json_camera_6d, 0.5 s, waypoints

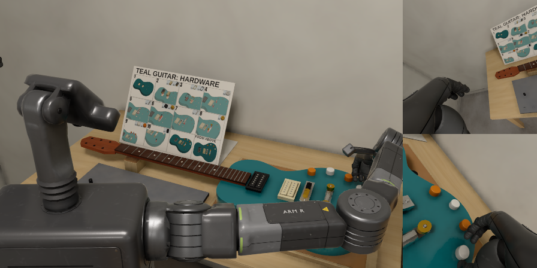R 464 143 1179, 2 86 51, 4 -51 86, 36, tips 15 21 124, 24 72 125, 6 72 125, -10 40 66, -22 39 58. L -518 -151 979, 3 86 51, -1 51 -86, 96, tips 15 12 123, 21 -106 124, 4 -106 125, -13 -107 122, -28 -104 102. Base. Camera 817, -2 -86 -51
{"right": {"position": [0.464, 0.143, 1.179], "rotation": [-0.999, -0.005, 0.046, 0.042, -0.510, 0.859], "gripper": 0.036, "thumb": [0.015, 0.021, 0.124], "index": [0.024, 0.072, 0.125], "middle": [0.006, 0.072, 0.125], "ring": [-0.010, 0.040, 0.066], "little": [-0.022, 0.039, 0.058]}, "left": {"position": [-0.518, -0.151, 0.979], "rotation": [1.000, -0.023, -0.020, -0.006, 0.515, -0.857], "gripper": 0.096, "thumb": [0.015, 0.012, 0.123], "index": [0.021, -0.106, 0.124], "middle": [0.004, -0.106, 0.125], "ring": [-0.013, -0.107, 0.122], "little": [-0.028, -0.104, 0.102]}, "base": [0.000, 0.000, 0.000]}

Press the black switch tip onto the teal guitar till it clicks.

{"right": {"position": [0.464, 0.111, 1.160], "rotation": [-0.999, -0.004, 0.045, 0.041, -0.510, 0.859], "gripper": 0.036, "thumb": [0.014, 0.021, 0.125], "index": [0.024, 0.072, 0.125], "middle": [0.006, 0.072, 0.125], "ring": [-0.010, 0.041, 0.065], "little": [-0.021, 0.039, 0.059]}, "left": {"position": [-0.518, -0.151, 0.979], "rotation": [1.000, -0.023, -0.021, -0.006, 0.514, -0.857], "gripper": 0.096, "thumb": [0.015, 0.012, 0.123], "index": [0.021, -0.106, 0.124], "middle": [0.004, -0.106, 0.125], "ring": [-0.013, -0.107, 0.122], "little": [-0.028, -0.104, 0.102]}, "base": [0.000, 0.000, 0.000]}
